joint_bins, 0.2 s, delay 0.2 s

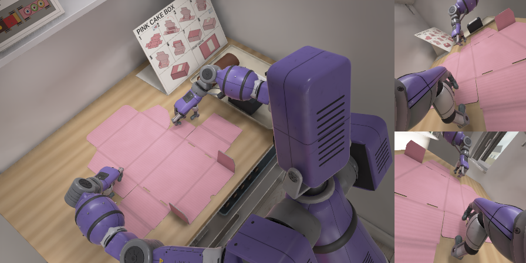R joints 85 31 -56 48 101 -67 -70, 627 -186 20, 3 11 -99, 34 93 11, 26, tips 16 18 106, 17 75 108, 6 44 74, -10 40 66. L joints 85 30 -55 47 99 -68 -70, 629 183 20, 3 -11 -99, -33 94 -11, 26, tips 16 -18 106, 16 -75 108, 6 -43 75, -10 -40 65. Torso joints 449. Base. Camera 0 474 1178, 39 -45 -80, -78 -63 -2

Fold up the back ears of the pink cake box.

128 128 128 127 128 128 127 70 128 128 128 128 128 128 128 128 128 128 128 128 128 128 128 128 128 128 128 69 128 128 128 128 128 128 128 128 128 128 128 128 128 128 128 128
